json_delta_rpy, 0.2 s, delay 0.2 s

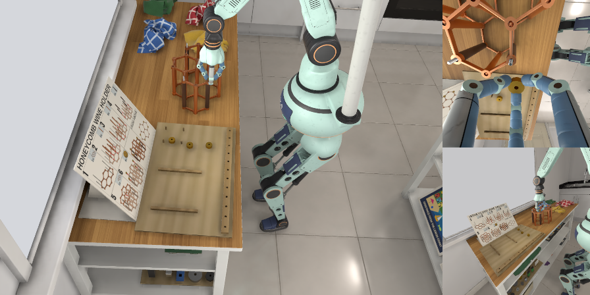R 368 -37 190, 0 1 -100, -79 61 0, 20, tips 0 -17 146, 16 8 145, -16 9 146. Base. Camera 570 1184 1189, -14 -65 -75, -99 15 6

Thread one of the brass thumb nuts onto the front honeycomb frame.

{"arm": {"position": {"x": 0.4, "y": -3.8, "z": -6.8}, "rotation": {"roll": -0.2, "pitch": 0.1, "yaw": -0.6}, "grip": 0.04}}
